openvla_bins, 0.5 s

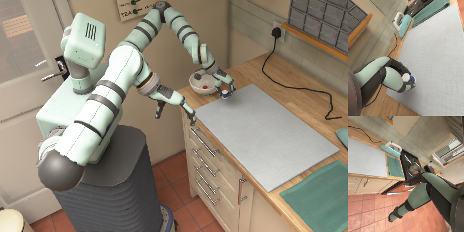R 3 5 876, 9 73 68, 96 12 -26, 81, tips 13 -10 103, 18 89 104, 3 90 105. L 211 -92 1336, 10 73 67, -96 -10 25, 17, tips 13 -24 105, 18 -54 105, 3 -53 105. Camera 960, -10 -73 -68

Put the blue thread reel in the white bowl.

128 128 128 128 128 128 255 128 128 128 128 128 128 128 128 128 92 66 182 123 84 87 6 128 128 128 128 128 128 128 128 128
